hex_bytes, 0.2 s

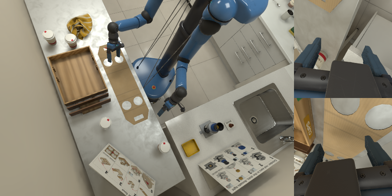R -26 1164 657, 7 85 -52, 58 39 72, 94. L 353 1164 258, -26 88 -39, 76 44 49, 94. Base. Camera 2145, 18 94 29, 98 -19 0

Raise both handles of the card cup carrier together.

9C986A77B79195C4DF0008E06F78B27948AE4130007FD7FC7FF
